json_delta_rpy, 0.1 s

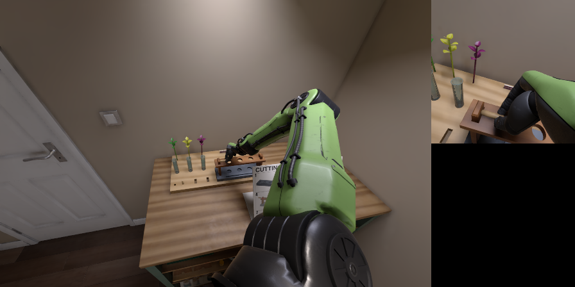R 452 -547 155, 22 24 -94, 70 -71 -2, 0, tips 16 35 124, 16 55 126, 6 45 63, -10 43 56. Base. Head -49 40. Camera 106 -64 763, 51 -57 -64, -75 -66 0

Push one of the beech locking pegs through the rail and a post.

{}
